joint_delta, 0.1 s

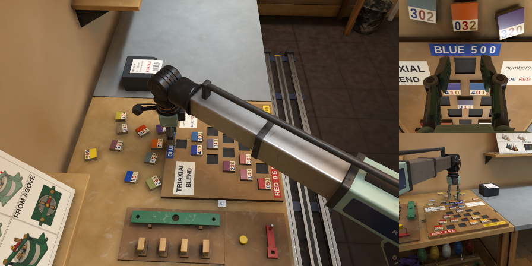R joints 35 90 166 166 0 -90 -37, 701 -450 60, -1 0 -100, 4 -100 0, 42. Torso joints 648. Base. Camera 594 131 842, 2 -60 -80, -100 -3 0

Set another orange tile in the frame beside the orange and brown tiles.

R483495518518503510512500 B500500500
